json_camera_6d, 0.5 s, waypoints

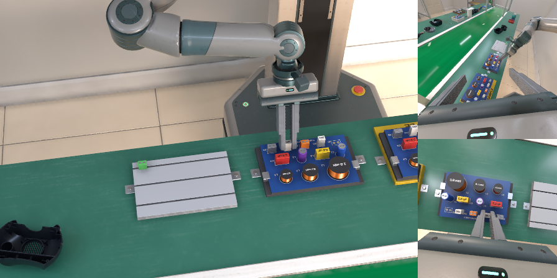R 185 9 1630, 6 85 52, -99 12 -8, 15. L 594 -197 1434, -75 61 26, -55 -79 29, 128. Base. Camera 1306, -2 -63 -77
{"right": {"position": [0.185, 0.009, 1.630], "rotation": [0.129, 0.505, -0.853, -0.990, 0.120, -0.079], "gripper": 0.015}, "left": {"position": [0.594, -0.197, 1.434], "rotation": [-0.380, -0.070, -0.922, -0.546, -0.788, 0.285], "gripper": 0.128}, "base": [0.000, 0.000, 0.000]}

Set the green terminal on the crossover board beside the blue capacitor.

{"right": {"position": [0.184, 0.007, 1.626], "rotation": [0.128, 0.512, -0.850, -0.990, 0.119, -0.077], "gripper": 0.030}, "left": {"position": [0.593, -0.197, 1.434], "rotation": [-0.380, -0.071, -0.922, -0.546, -0.788, 0.285], "gripper": 0.128}, "base": [0.000, 0.000, 0.000]}
